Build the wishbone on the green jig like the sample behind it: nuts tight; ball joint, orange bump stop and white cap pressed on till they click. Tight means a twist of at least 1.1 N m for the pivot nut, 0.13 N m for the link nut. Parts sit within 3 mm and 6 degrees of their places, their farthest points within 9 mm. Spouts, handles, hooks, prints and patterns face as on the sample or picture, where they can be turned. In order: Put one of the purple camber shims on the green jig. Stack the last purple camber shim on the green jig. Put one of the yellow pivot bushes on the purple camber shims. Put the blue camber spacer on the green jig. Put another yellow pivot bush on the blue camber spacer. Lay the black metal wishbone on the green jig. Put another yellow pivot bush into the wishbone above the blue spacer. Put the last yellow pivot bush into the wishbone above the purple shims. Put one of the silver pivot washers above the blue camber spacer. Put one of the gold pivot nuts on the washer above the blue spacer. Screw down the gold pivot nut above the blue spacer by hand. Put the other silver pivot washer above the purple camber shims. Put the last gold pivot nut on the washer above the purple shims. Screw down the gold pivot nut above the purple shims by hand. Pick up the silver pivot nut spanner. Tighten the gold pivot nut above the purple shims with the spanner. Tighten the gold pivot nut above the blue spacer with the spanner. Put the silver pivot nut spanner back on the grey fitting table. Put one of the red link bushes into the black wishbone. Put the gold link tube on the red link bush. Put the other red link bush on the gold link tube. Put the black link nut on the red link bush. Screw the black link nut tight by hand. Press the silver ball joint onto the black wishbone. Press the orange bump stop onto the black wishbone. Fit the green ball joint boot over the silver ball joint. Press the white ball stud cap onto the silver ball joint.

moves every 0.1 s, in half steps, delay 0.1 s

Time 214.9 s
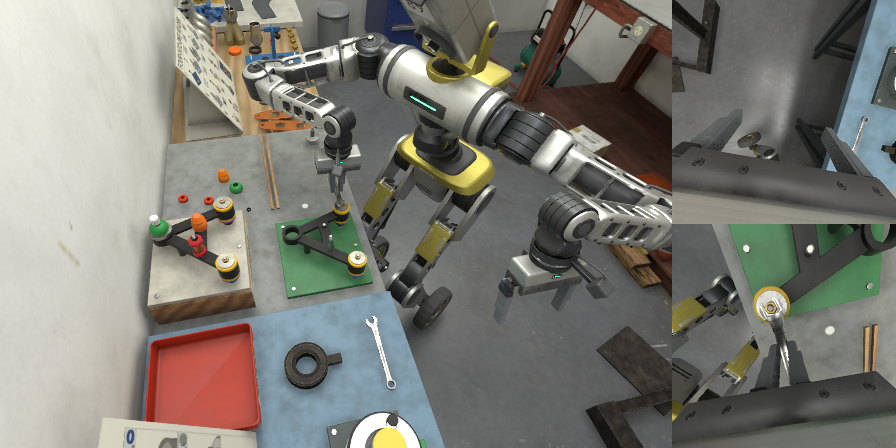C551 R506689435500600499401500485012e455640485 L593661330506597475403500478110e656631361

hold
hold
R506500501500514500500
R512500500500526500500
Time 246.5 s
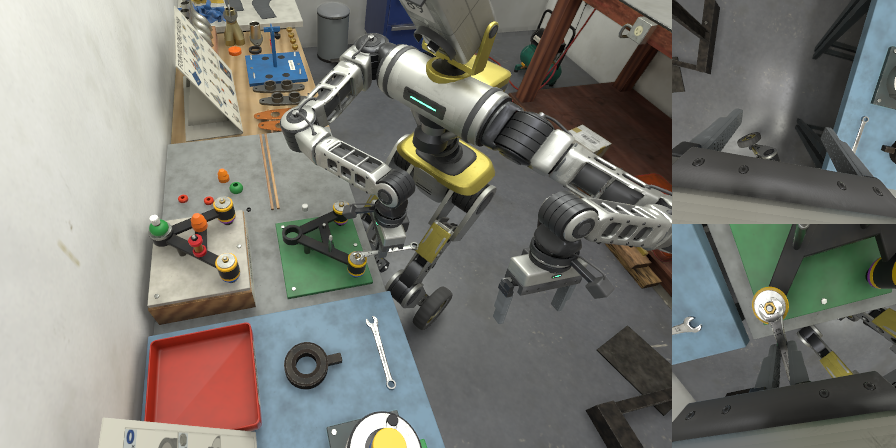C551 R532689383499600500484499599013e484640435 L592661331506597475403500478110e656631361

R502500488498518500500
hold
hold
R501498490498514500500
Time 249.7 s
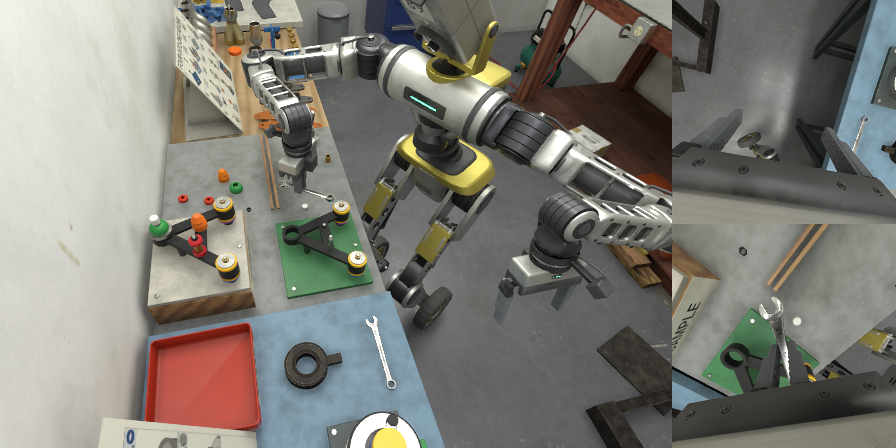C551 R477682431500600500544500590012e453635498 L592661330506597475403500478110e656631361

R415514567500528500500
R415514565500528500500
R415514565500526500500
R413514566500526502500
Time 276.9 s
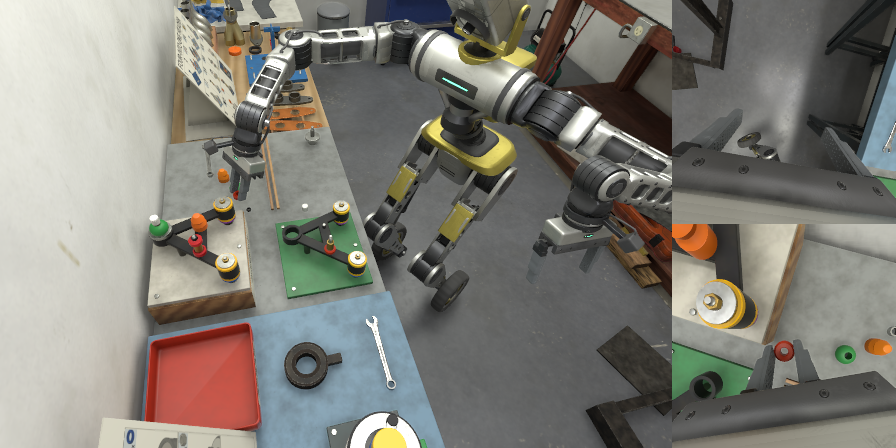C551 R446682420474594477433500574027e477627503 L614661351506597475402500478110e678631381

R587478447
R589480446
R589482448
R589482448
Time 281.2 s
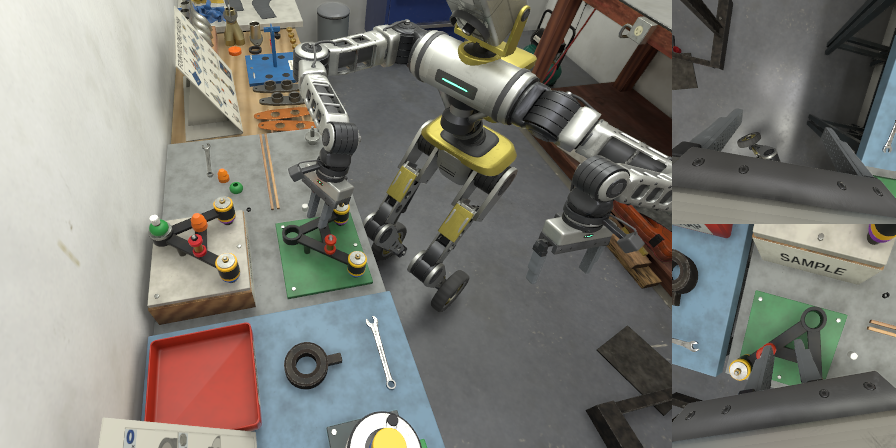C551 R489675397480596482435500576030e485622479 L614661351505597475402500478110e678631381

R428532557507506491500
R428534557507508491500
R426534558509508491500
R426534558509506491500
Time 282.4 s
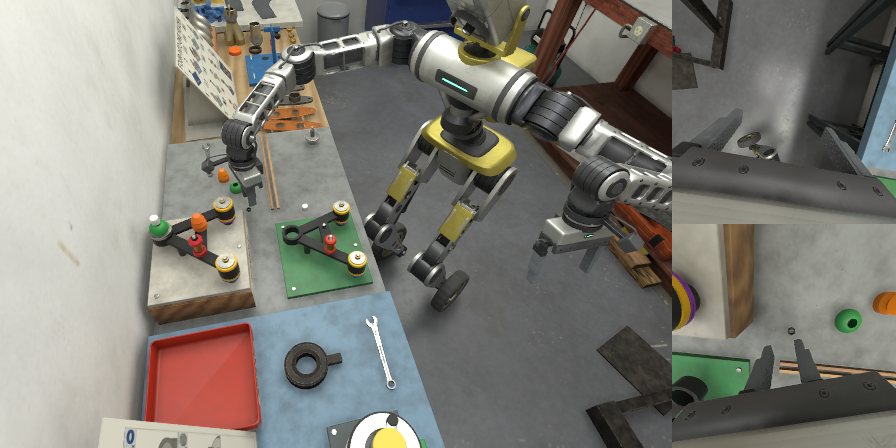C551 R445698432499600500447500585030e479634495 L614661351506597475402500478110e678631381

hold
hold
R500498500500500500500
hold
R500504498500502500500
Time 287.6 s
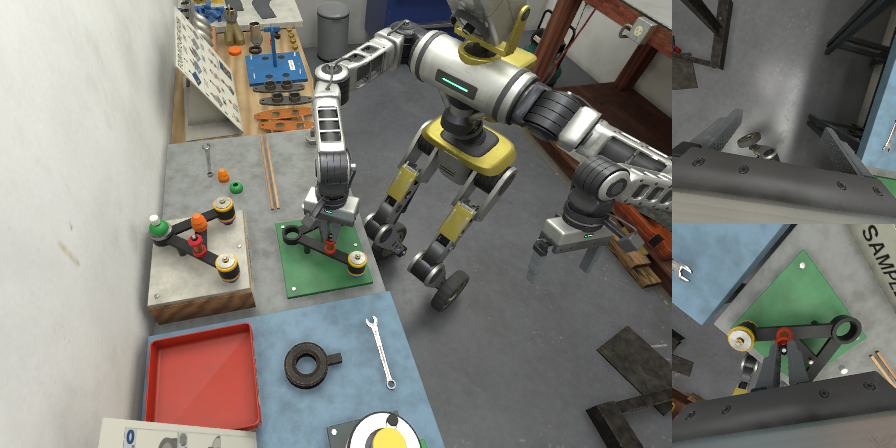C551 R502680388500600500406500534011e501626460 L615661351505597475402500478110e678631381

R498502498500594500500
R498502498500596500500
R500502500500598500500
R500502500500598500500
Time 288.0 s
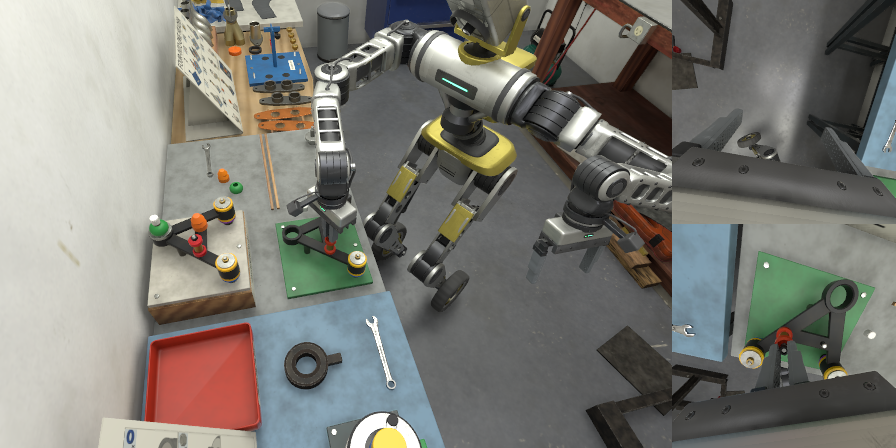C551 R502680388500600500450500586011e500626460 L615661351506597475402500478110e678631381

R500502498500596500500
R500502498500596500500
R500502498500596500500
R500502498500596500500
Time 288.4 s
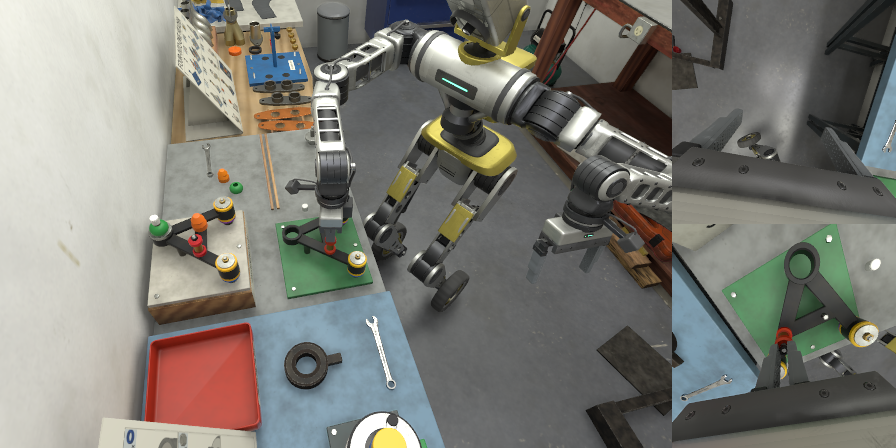C551 R502680388500600500520500598011e500626460 L614661351506597475402500478110e678631381

R500502498500596500500
R500502498502596500500
R500502498502596500500
R500502498500590500510
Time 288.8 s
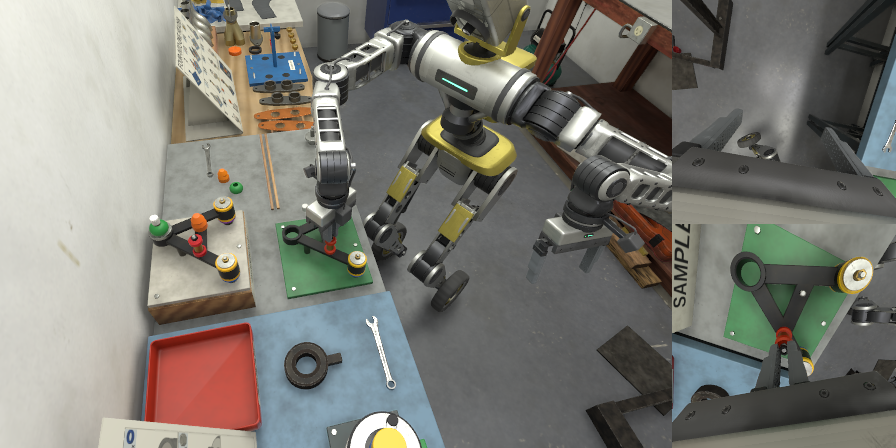C551 R502680388500600500579500561011e501626460 L614661351506597475402500478110e678631381

R500502498500556500508
R500502498500520500500
R500500500500504500500
R500498500500494500500
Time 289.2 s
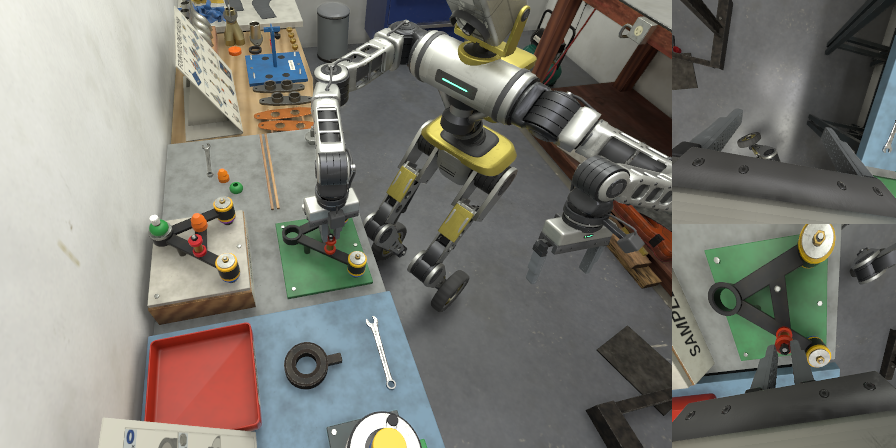C551 R502681388500600500595500531019e501626460 L614661351506597475402500478110e678631381

R500498500500456500500
R500498500500414500500
R498500500500396500500
R498500500500394500500
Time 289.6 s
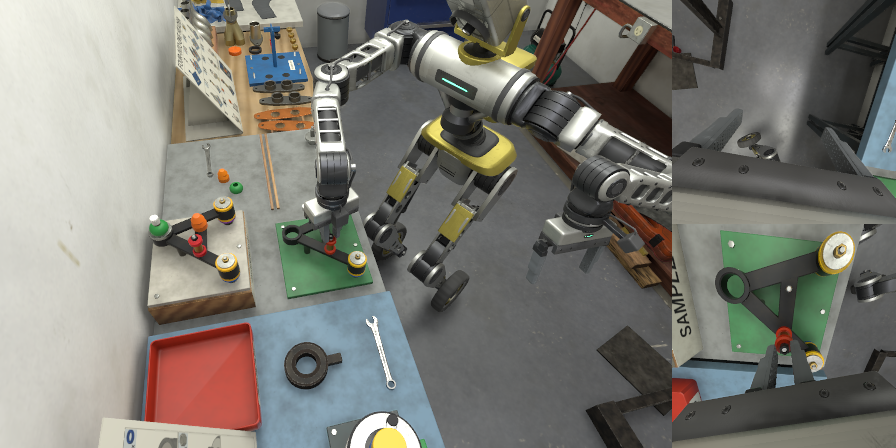C551 R502680388500600500574500567019e501626460 L614661351506597475402500478110e678631381

R500500500500394500500
R500500500500394500500
R500500500500394500500
R502500498500394500500
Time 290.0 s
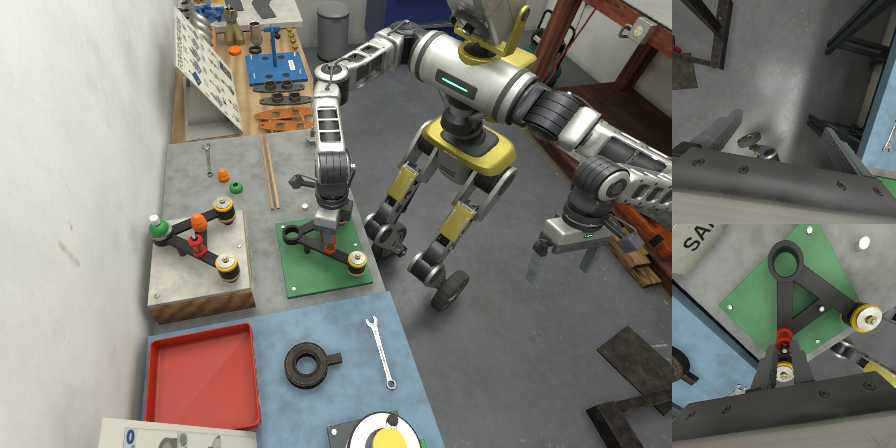C551 R501681388500600500503500600019e501626460 L614661351506597475402500478110e678631381

R502500498500392500500
R500498500500392500500
R500498500500394500500
R500500500500394500500
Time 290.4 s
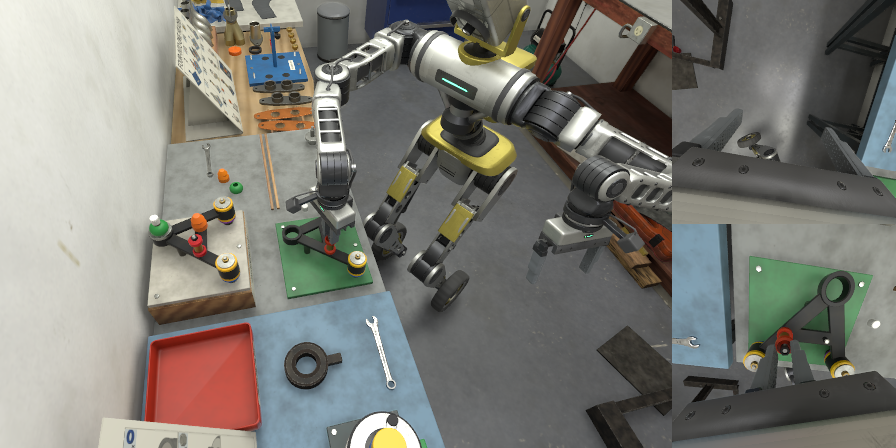C551 R502680388500600500430500571019e501626460 L614661351506597475402500478110e678631381

R500500500500394500500
R500500500500394500500
R500500500500394498500
R500500500500394498500
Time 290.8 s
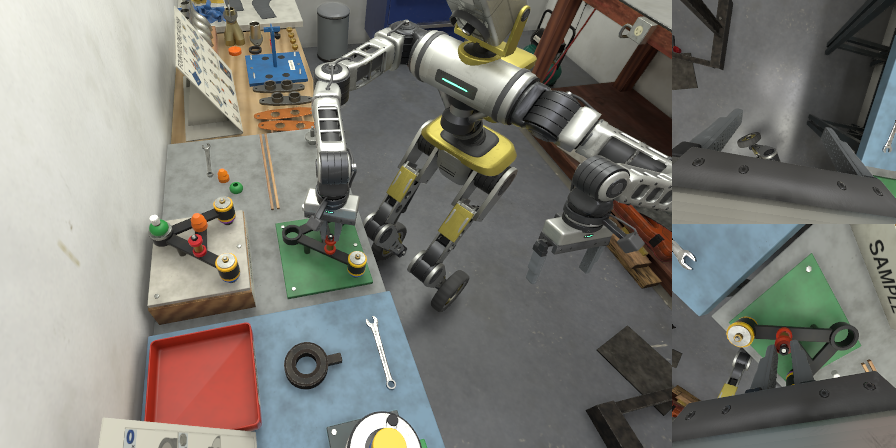C551 R502680388500600500400500499019e501626460 L614661351506597475402500478110e678631381

R500500500500394500500
R500500500500392500500
R500500500500392500500
R500500502500394500500
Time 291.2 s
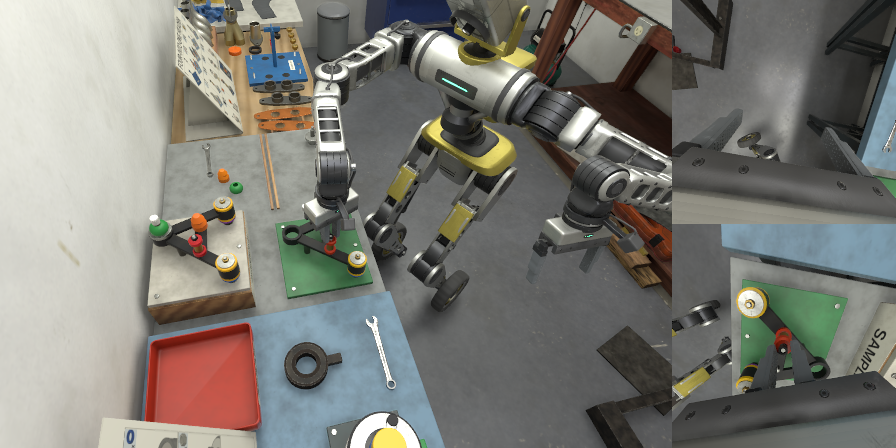C551 R502680388500600500432500427019e501626460 L614661351506597475402500478110e678631381

R500500502500394500500
R500500500500394500500
R502500500500394500500
R502500500500394500500
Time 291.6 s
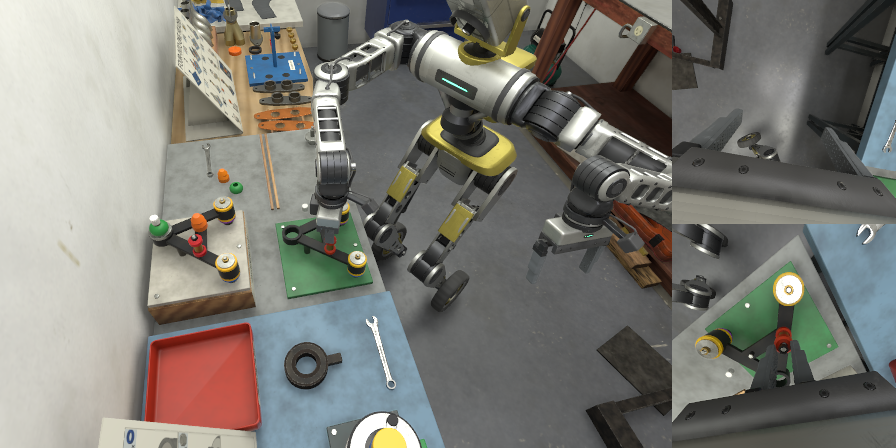C551 R502680388500600500505500400019e500625460 L614661351506597475402500478110e678631381

R500500500500392500500
R498500500500400500500
R498500500500438500500
hold
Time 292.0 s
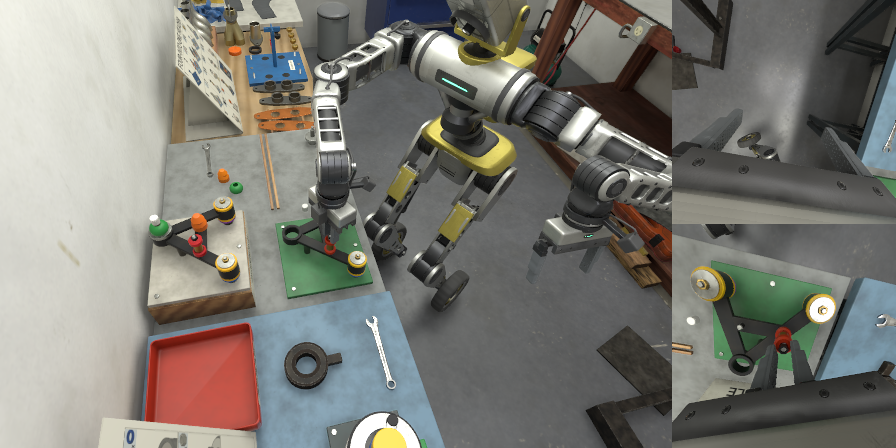C551 R502680388500600500571500430019e500625460 L614661351506597475402500478110e678631381

hold
R502500500500500500481
hold
hold
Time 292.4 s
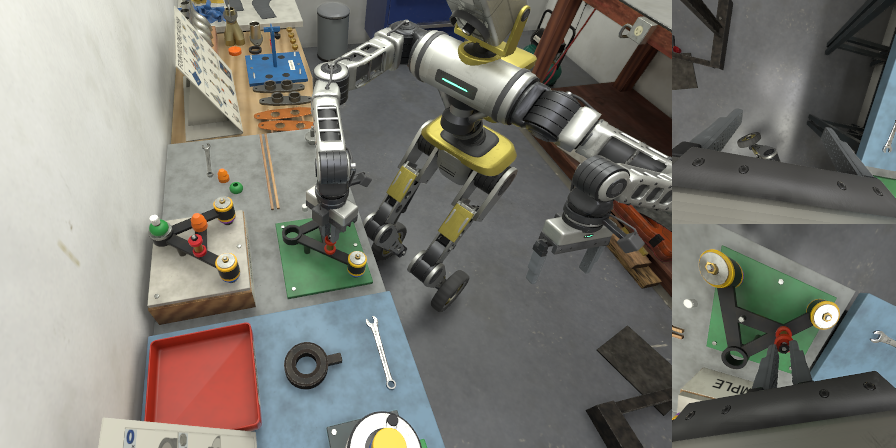C551 R502680388500600500574500433012e500625460 L614661351506597475402500478110e678631381

hold
hold
hold
R500500500
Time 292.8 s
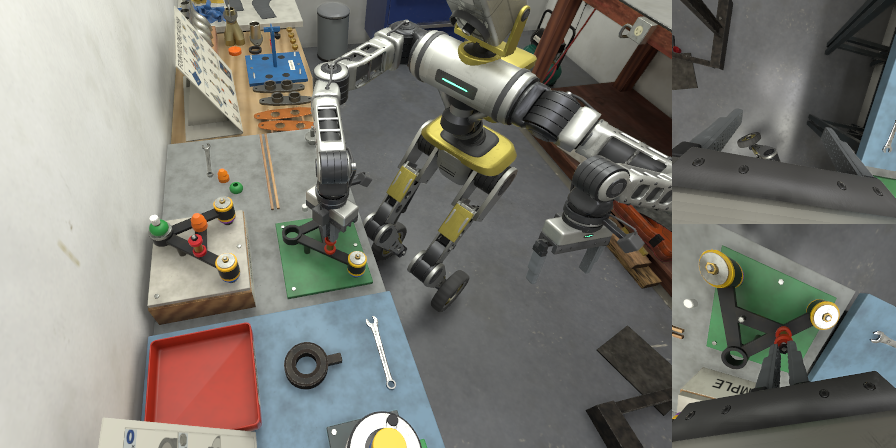C551 R502680388500600500574500433012e500625460 L614661351506597475402500478110e678631381

R500500500500508500500
R500500500500544500500
R500500500500584500500
R502500500500604500500
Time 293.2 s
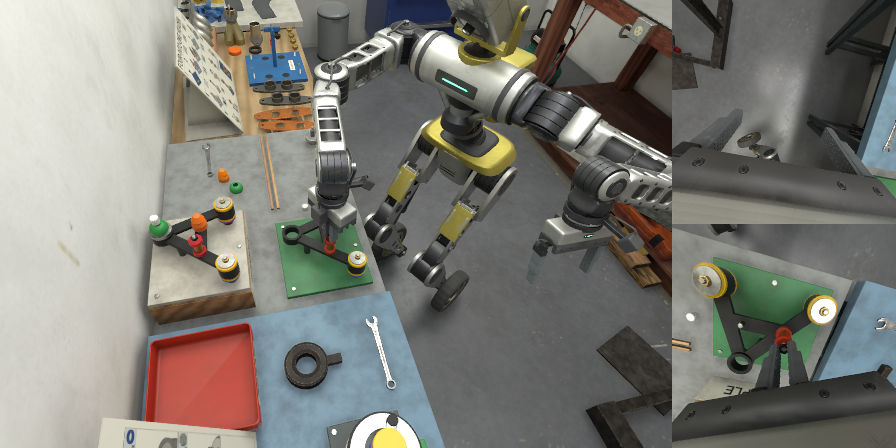C551 R502680388500600500548500413012e500625460 L614661351506597475402500478110e678631381

R502500500500606500500
R502500500500606500500
R502500498500606500500
R502500498500606500500
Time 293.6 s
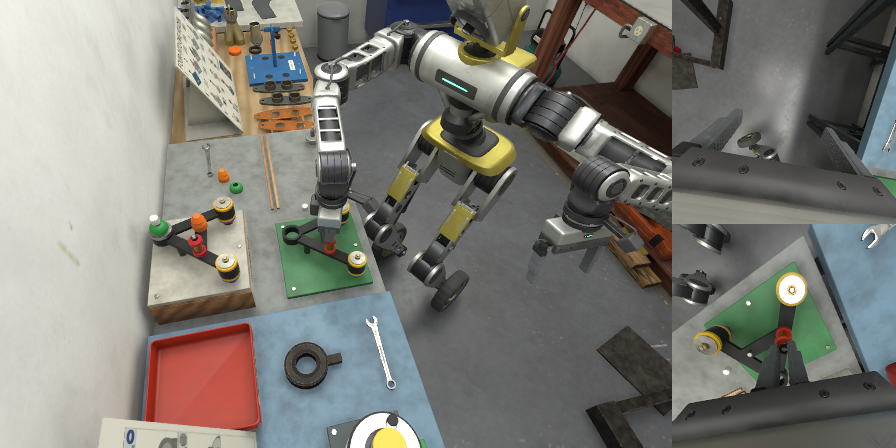C551 R502680388500600501471500404012e501625460 L614661351506597475402500478110e678631381

R502500498498606500500
R500500498498606500500
R500500498498608500500
R499500496498608500500
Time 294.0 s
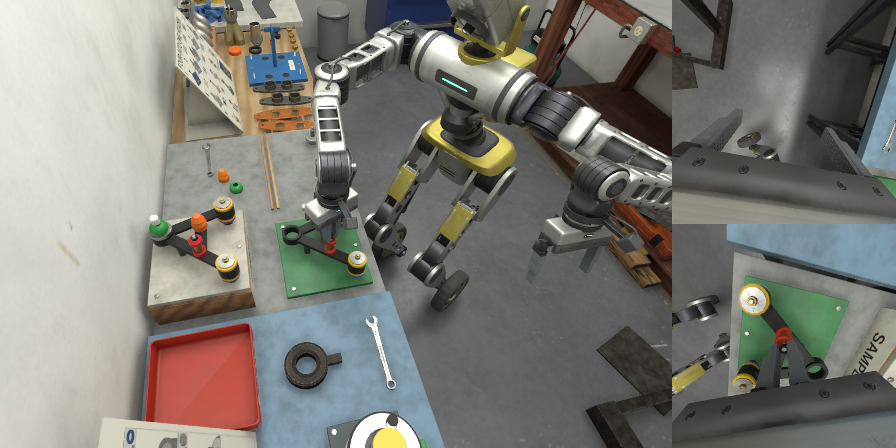C551 R502680388500600500411500455012e501625460 L614661351506597475402500478110e678631381

R499500496498606500500
R499500496500606500500
R499500496500606500500
R497500496498606502500
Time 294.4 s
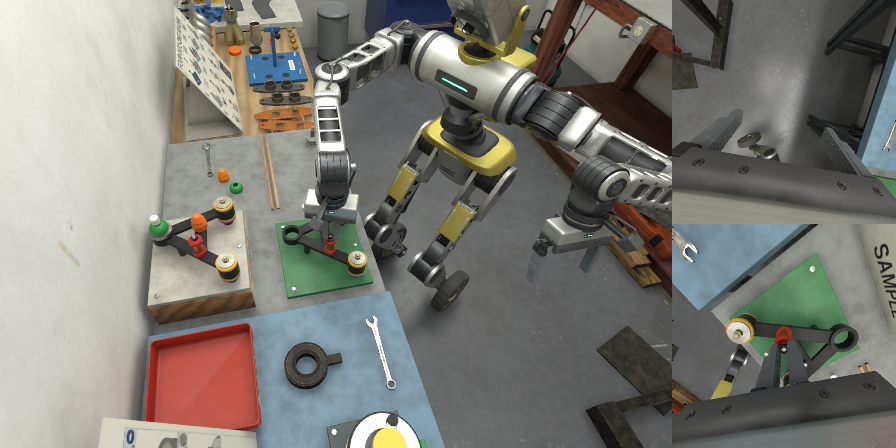C551 R502680388501600501406500533011e501625460 L614661351506597475402500478110e678631381

R497500496498608502500
R497500496498608502500
R497500496498606500500
R498500498500606500500
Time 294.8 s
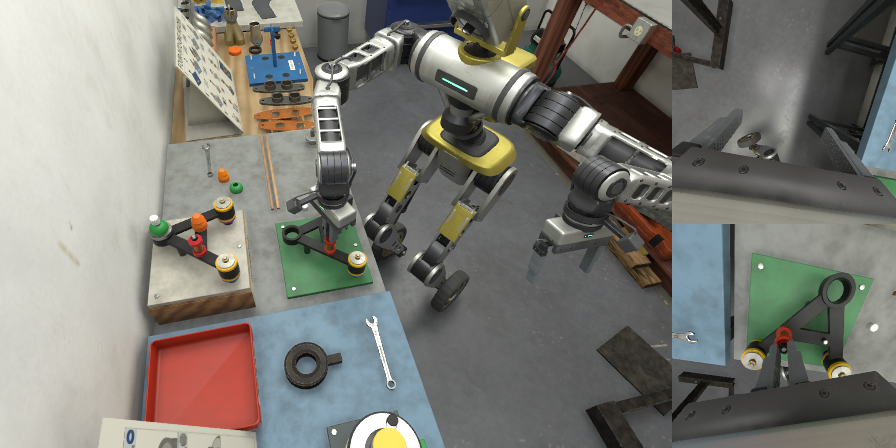C551 R502680388500600500458500591011e501625460 L614661351506597475402500478110e678631381

R496500499500608502500
R496500499500608502500
R496500499500606500500
R496500499500606500500
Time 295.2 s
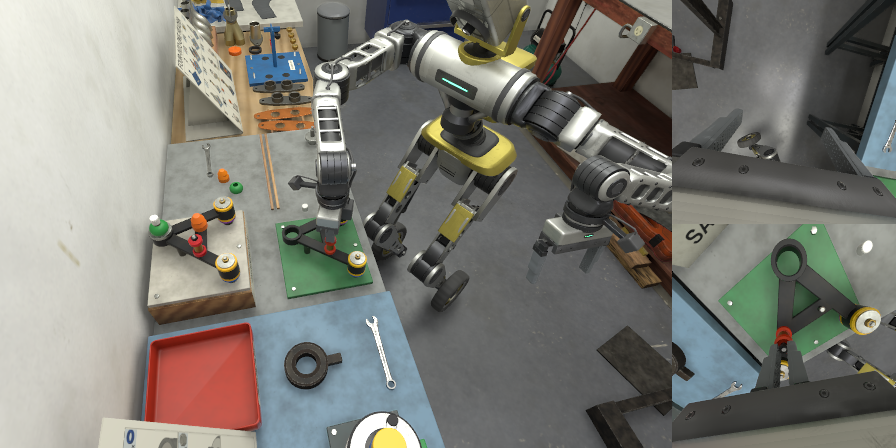C551 R502680388500600500537500593011e501625460 L614661351506597475402500478110e678631381

R496500501500608502500
R498500500500608502500
R498500500500600500510
R498500500500562500508
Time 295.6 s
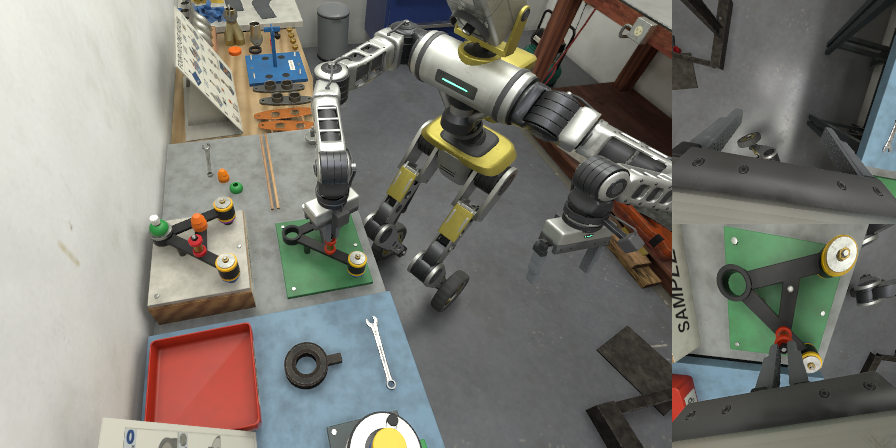C551 R502680388500600500592500540013e500625460 L614661351506597475402500478110e678631381

hold
hold
R500500500500492502500
R500500500500456500500
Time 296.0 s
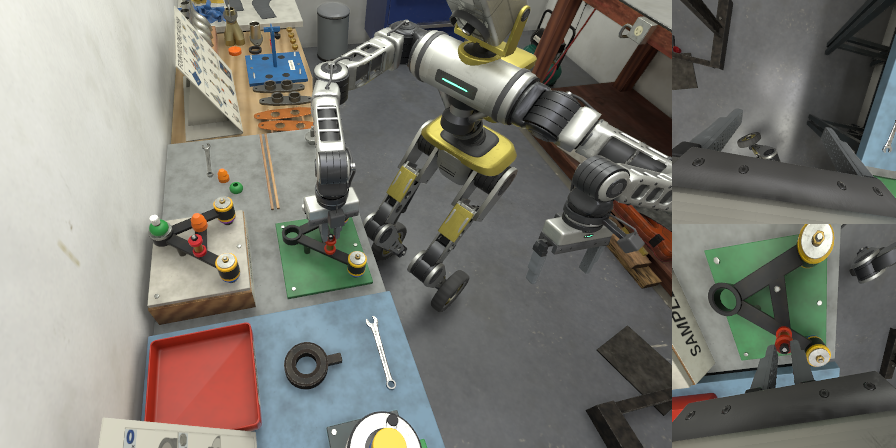C551 R502680388500600500594500533019e500625460 L614661351506597475402500478110e678631381

R500500500500416500500
R500500500500398500500
R500500500500394500500
R500500500500392500500
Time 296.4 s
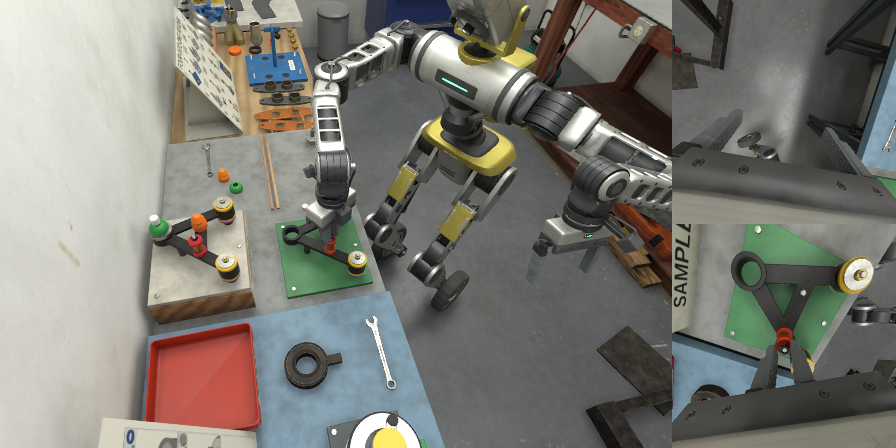C551 R502680388500600500551500586019e500625460 L614661351506597475402500478110e678631381

R500500500500392500500
R500500500500394500500
R500500500500394500500
R500500498500394500500
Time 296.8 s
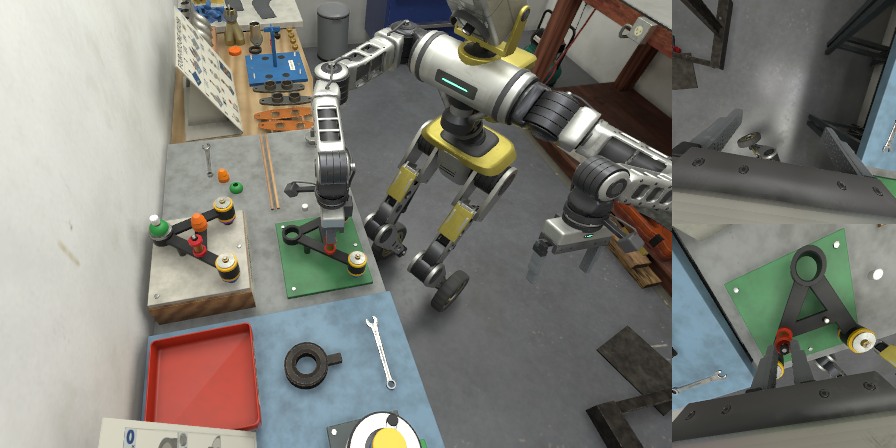C551 R502680388500600500473500596019e500625460 L614661351506597475402500478110e678631381

R500500498500394500500
R500500500500394500500
R500500500500394500500
R500500500500394500500
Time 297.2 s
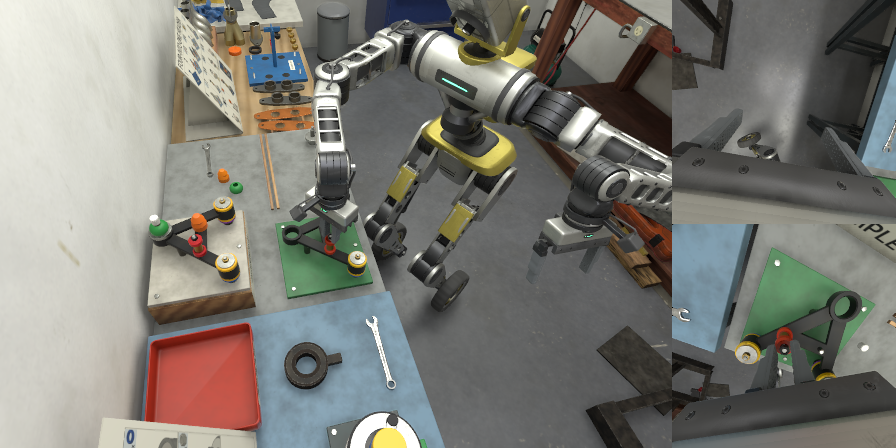C551 R502680388500600500412500547019e501625459 L614661351506597475402500478110e678631381

R500500500500392500500
R500500500498392500500
R500500500498394500500
R500500500500394500500
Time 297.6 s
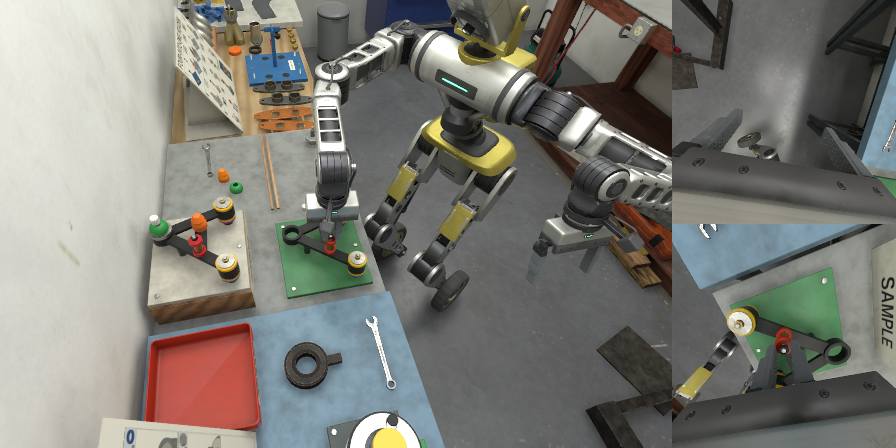C551 R502680388500600500405500469019e500625460 L614661351506597475402500478110e678631381

R502500500502394500500
R502500502500394500500
R500500502500394500500
R498500500500394500500
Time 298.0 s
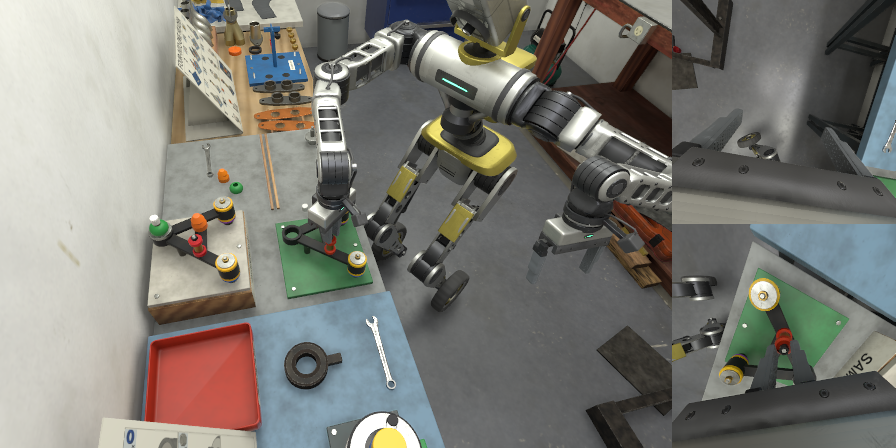C551 R502680388500600500456500410019e500625460 L614661351506597475402500478110e678631381

R500500500500392500500
R500500500500392500500
R500500500500394500500
R500500500500394500500
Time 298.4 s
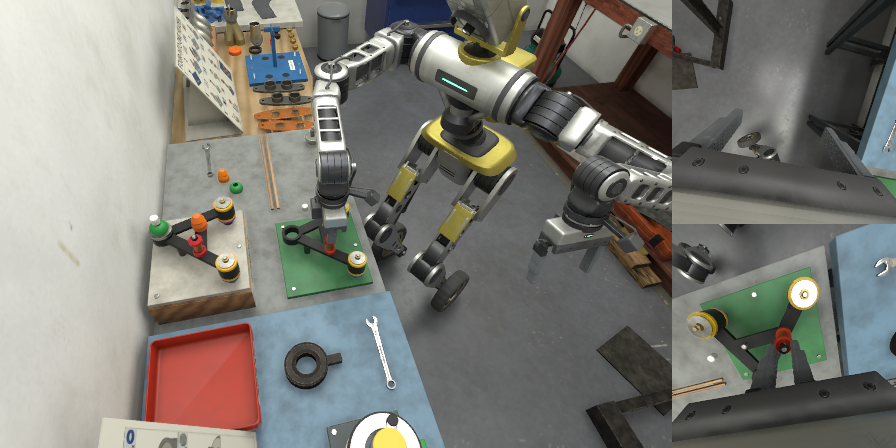C551 R502680388500600500535500406019e500625460 L614661351506597475402500478110e678631381

R500500500502400500500
R500500500502438500500
R500500500500478500500
hold
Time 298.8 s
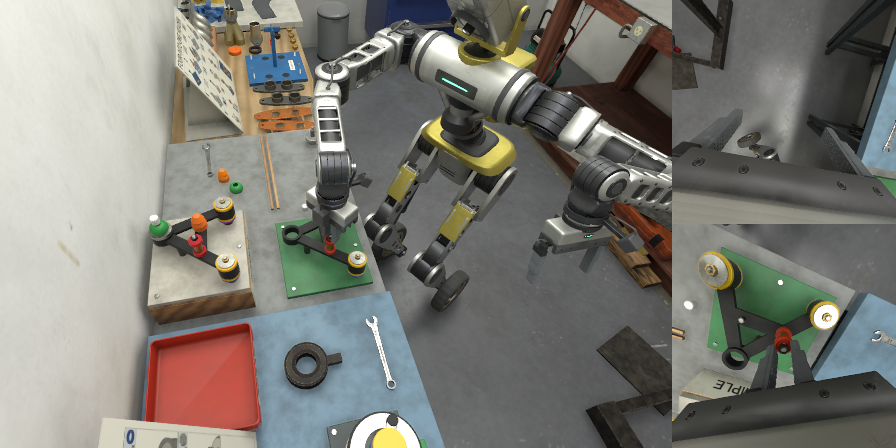C551 R502680388500600500574500433019e501625460 L614661351506597475402500478110e678631381

R500500500500500500481
hold
hold
hold
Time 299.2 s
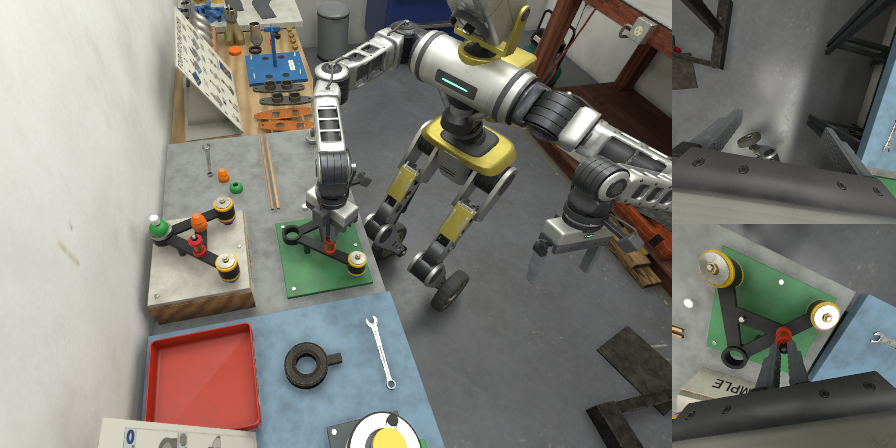C551 R502680388500600500574500433012e501625460 L614661351506597475402500478110e678631381

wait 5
R502500502
hold
hold
R502500502500546500500
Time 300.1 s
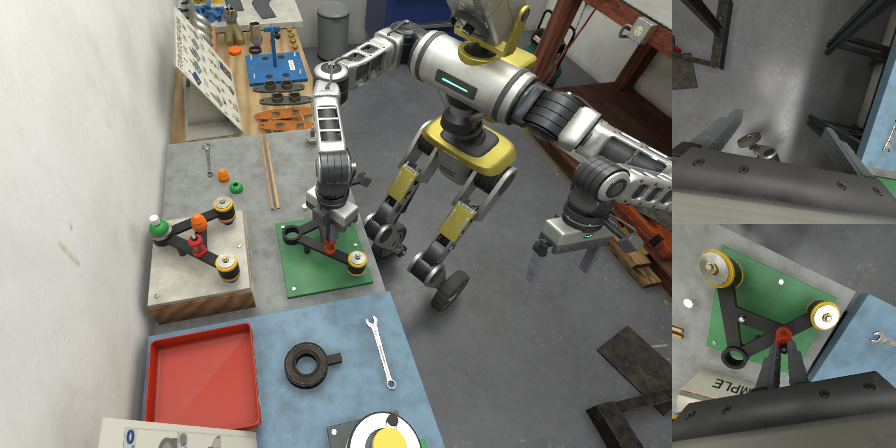C551 R502680388500600500574500433012e500625460 L614661351506597475402500478110e678631381

R502500502500590500500
R502500500500606500500
R502500500500608498500
R502500500500608498500
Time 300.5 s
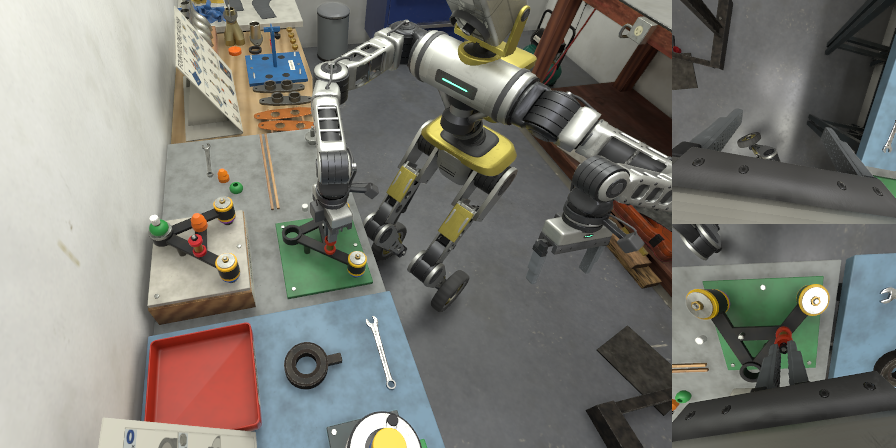C551 R502680388499600500520500402012e500625460 L614661351506597475402500478110e678631381

R502500500500606500500
R502500500500606500500
R502500500500606500500
R502500498500606500500
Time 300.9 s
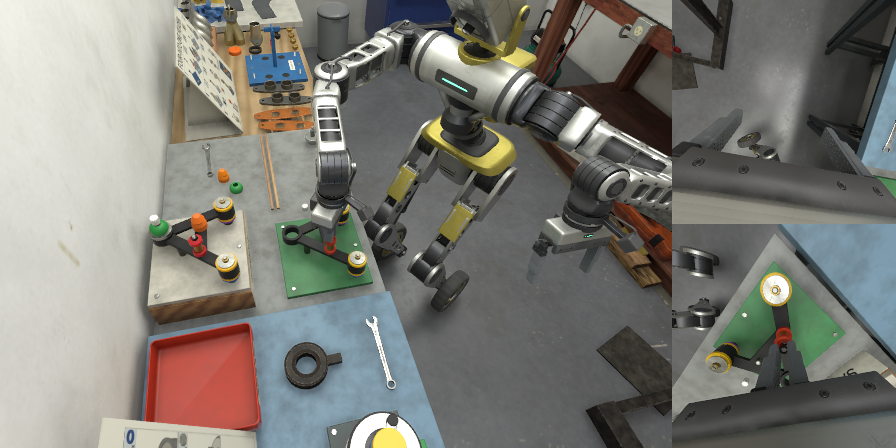C551 R502680388500600500443500418012e500625460 L614661351506597475402500478110e678631381

R502500498500606500500
R502500498500606500500
R500500498498606500500
R500500498498606500500
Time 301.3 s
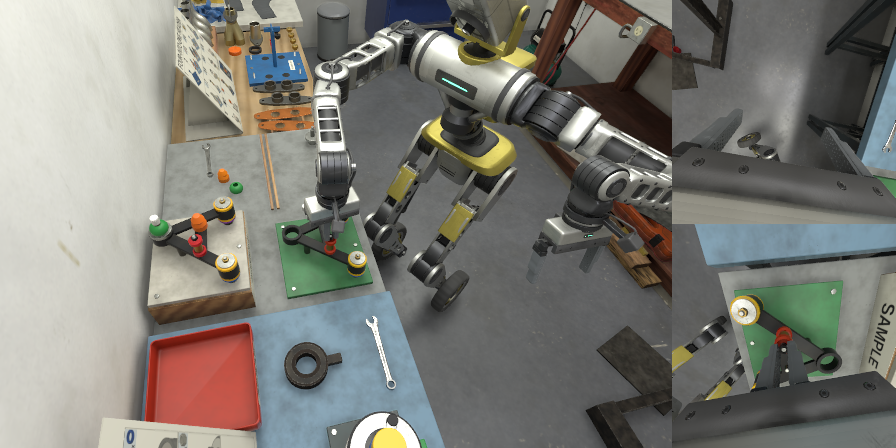C551 R502680388500600501401500483012e500625460 L614661351506597475402500478110e678631381

R500500498500608500500
R500500498500608500500
R500500498500606500500
R500500498500606502500
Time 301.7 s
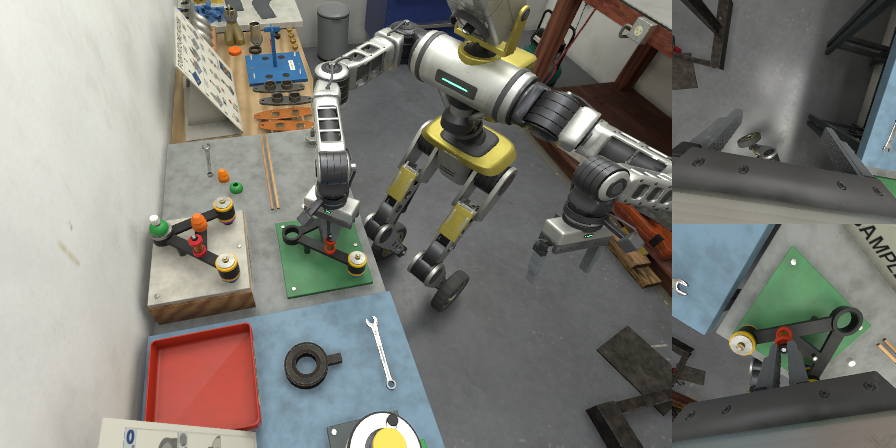C551 R502680388500600500420500560011e500625460 L614661351506597475402500478110e678631381

R498500498500608502500
R498500498500606500500
R498500498500606500500
R498500500500608500500
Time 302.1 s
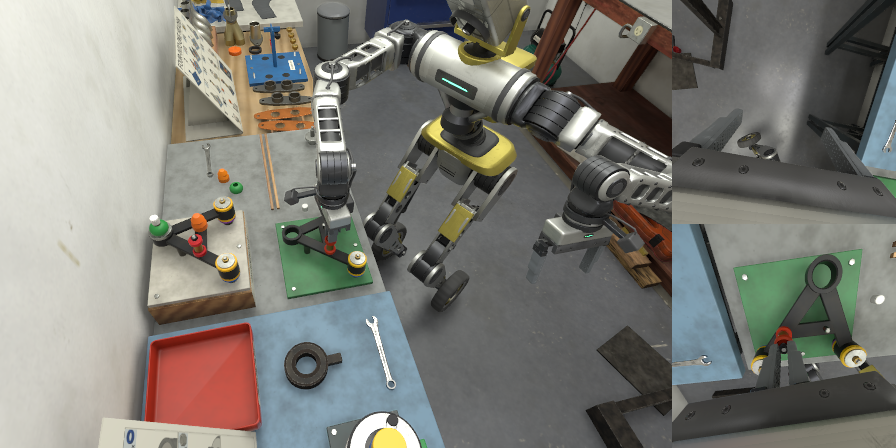C551 R502680388500600500487500599011e501625460 L614661351506597475402500478110e678631381

R498500500500608502500
R498500500500606502500
R498500500500606500500
R498500500500606500500
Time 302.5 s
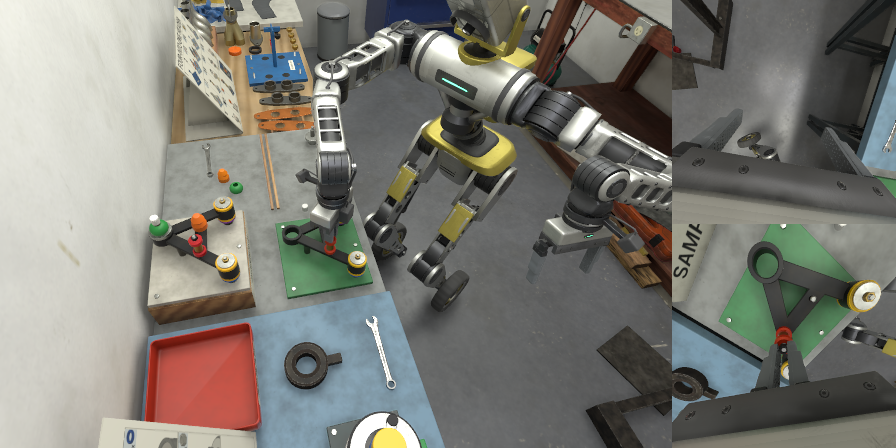C551 R502681388500600500563500578011e500625460 L614661351506597475402500478110e678631381

R498500500500600500510
R500500502500562500508
R500500502500522500500
R500500500
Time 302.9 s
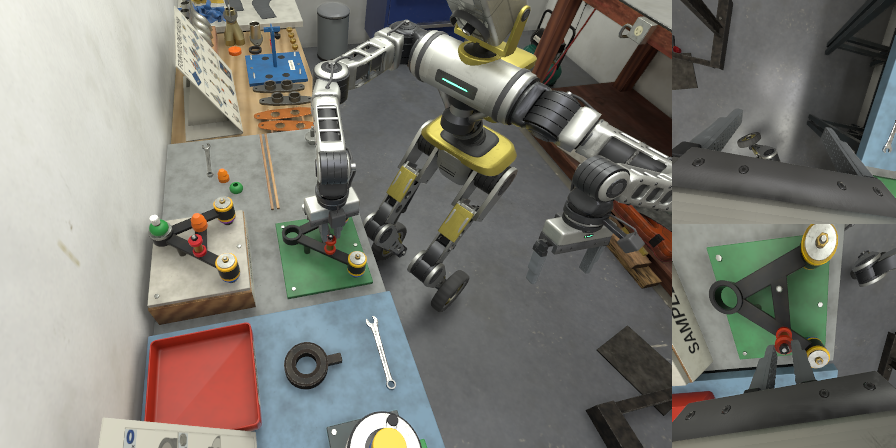C551 R502681388500600500595500531019e500625460 L614661351506597475402500478110e678631381

R500500498500492500500
R500500500500454500500
R500500500500416500500
R500500500500398500500
